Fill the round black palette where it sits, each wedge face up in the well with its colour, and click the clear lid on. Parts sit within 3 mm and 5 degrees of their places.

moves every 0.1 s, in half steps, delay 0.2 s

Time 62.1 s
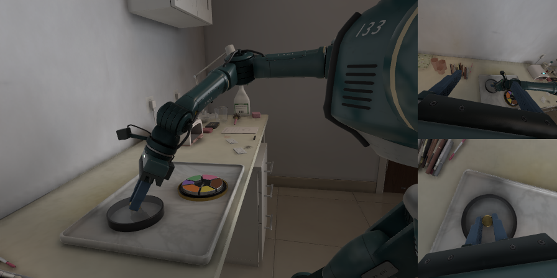C516 R452576382451586487475500597022e522505444 L484482324427548549552492585110e549482232

R519452517
R543460533
R563474550
R578488561
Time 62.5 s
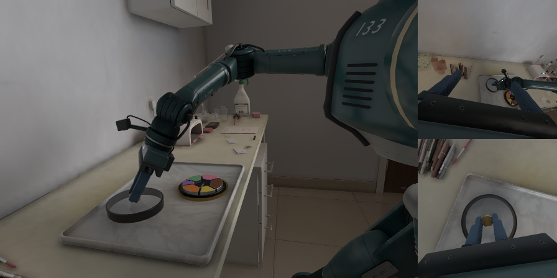C516 R453570383451586487475500597022e523500446 L484482324427548549552492585110e548482232

R586496569
R590500570e566486580
R588504569
R585506566
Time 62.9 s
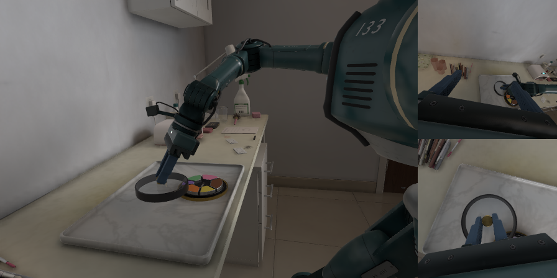C516 R468566395451586487475500597022e533497462 L484482324427548549552492585110e548482232

R572510556
R554516542
R529518523
R510514508
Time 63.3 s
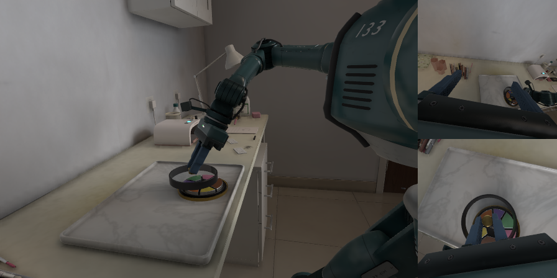C516 R486567408451586487474500597022e548496476 L484482324427548549552492585110e549482232

R500508500
hold
hold
hold
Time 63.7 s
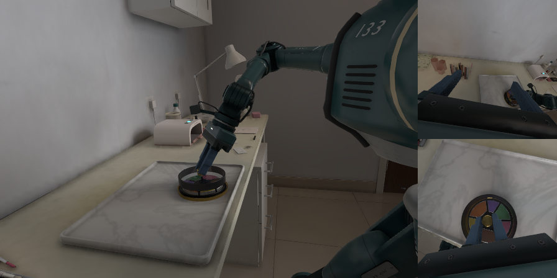C516 R489570411451586488474499597022e551498479 L484482324427548549552492585110e549482232

R500502500
R500506500498500499500
R499508502
R499510502
R500510500e495502496
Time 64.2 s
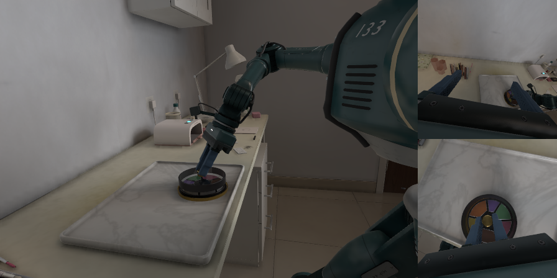C516 R489571411451586487475500597022e551499479 L484482324427548549552492585110e549482232

R500510500e495500496
R500510500
R500508500
R501508498
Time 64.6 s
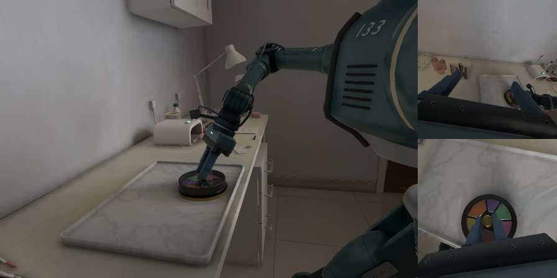C516 R489573411451586487475500597022e551499479 L484482324427548549552492585110e549482232

R500506500
R500506500
hold
hold
